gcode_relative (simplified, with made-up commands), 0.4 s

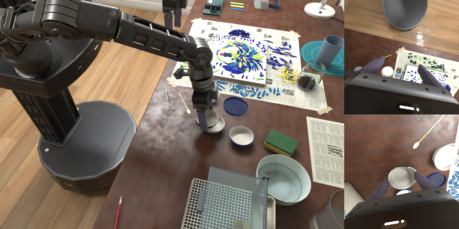R 695 -158 826, 20 0 -98, 0 100 0, 84. L 513 71 991, 0 0 -100, 0 100 0, 110. Camera 720 -723 1490, -17 62 -76, 97 26 0

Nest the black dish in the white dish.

T1 G91 G1 X16.6 Y10.7 Z-0.3 A0.0 B0.0 C0.0 S79.0
